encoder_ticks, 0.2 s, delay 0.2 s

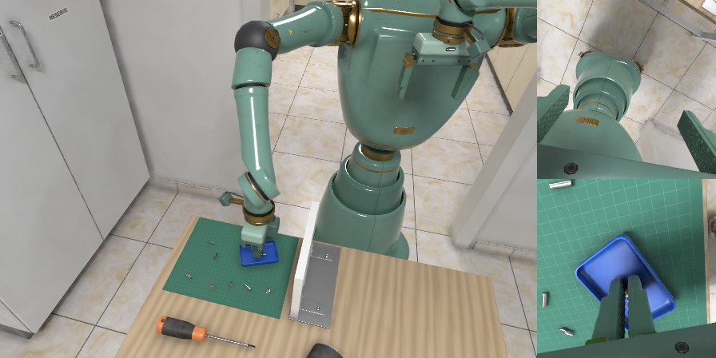R joints -66 140 21 75 140 -46 -54, 524 -433 840, 4 -1 -100, -97 25 -4, 6. L joints 126 2 -89 96 -95 108 -120, 342 -64 1164, 0 0 -100, 0 -100 0, 110. Torso joints 329. Camera 1039 -423 1559, -73 2 -68, 1 100 1
1292,3637,2284,2898,3643,1528,1428,6,3487,2075,1040,3145,962,3282,678,110,329

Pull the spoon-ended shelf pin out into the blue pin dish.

1290,3636,2287,2896,3642,1526,1423,17,3487,2075,1040,3145,962,3282,678,110,329
